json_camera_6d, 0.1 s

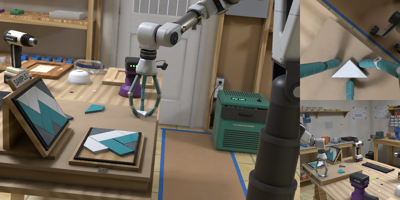R -27 43 1559, -10 96 28, 9 29 -95, 42, tips 0 -28 200, 22 13 200, -24 14 200. Base. Camera 534, 9 -96 -28
{"arm": {"position": [-0.027, 0.043, 1.559], "rotation": [0.991, 0.066, 0.117, 0.094, 0.287, -0.953], "gripper": 0.042, "thumb": [0.000, -0.028, 0.200], "index": [0.022, 0.013, 0.200], "middle": [-0.024, 0.014, 0.200]}, "base": [0.000, 0.000, 0.000]}

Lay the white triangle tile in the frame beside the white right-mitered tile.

{"arm": {"position": [-0.027, 0.044, 1.559], "rotation": [0.991, 0.065, 0.117, 0.094, 0.287, -0.953], "gripper": 0.041, "thumb": [0.000, -0.026, 0.199], "index": [0.023, 0.013, 0.201], "middle": [-0.023, 0.013, 0.199]}, "base": [0.000, 0.000, 0.000]}
